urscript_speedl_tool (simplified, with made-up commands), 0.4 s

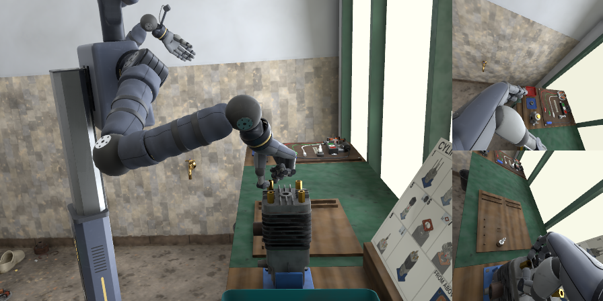R 86 331 881, 0 100 0, 67 0 74, 9, tips 17 30 106, 18 65 107, 6 43 74, -10 40 66, -21 39 59. L -158 21 1869, 82 54 -17, 1 -32 -95, 96, tips 15 12 123, 21 -106 124, 4 -106 125, -13 -107 122, -28 -104 102. Base. Camera 576, -2 26 97, 100 7 0

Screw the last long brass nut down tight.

right: speedl(in_tool([0.004, 0.005, 0.001, -0.01, 0.01, -2.10]), a=5)
right: rq_move(230)
right: set_thumb([0.000, 0.000, 0.000])
right: set_index([0.000, 0.000, 0.000])
right: set_middle([0.000, 0.000, 0.000])
right: set_ring([0.000, 0.000, 0.000])
right: set_little([0.000, 0.000, 0.000])
left: speedl(in_tool([0.000, 0.000, 0.000, 0.00, 0.00, 0.00]), a=5)
left: rq_move(0)
left: set_thumb([0.000, 0.000, 0.000])
left: set_index([0.000, 0.000, 0.000])
left: set_middle([0.000, 0.000, 0.000])
left: set_ring([0.000, 0.000, 0.000])
left: set_little([0.000, 0.000, 0.000])
set_base([0.000, 0.000, 0.000])
